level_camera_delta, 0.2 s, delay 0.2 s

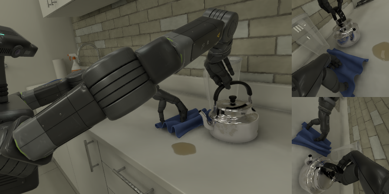R 231 177 624, 43 90 7, -15 0 99, 16, tips 15 30 125, 21 61 125, 4 62 125, -13 57 121, -28 57 109. L 69 333 729, 6 99 -15, -100 5 -2, 58, tips 15 -10 125, 21 -83 125, 4 -84 125, -12 -84 122, -27 -86 109. Camera 353, -4 29 96, 99 12 0

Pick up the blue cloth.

R500499500500500500485t502521493i500490497m500494498r501497499l500500500 L500504500500500500491t500495500i500505500m500505500r500505500l500507500
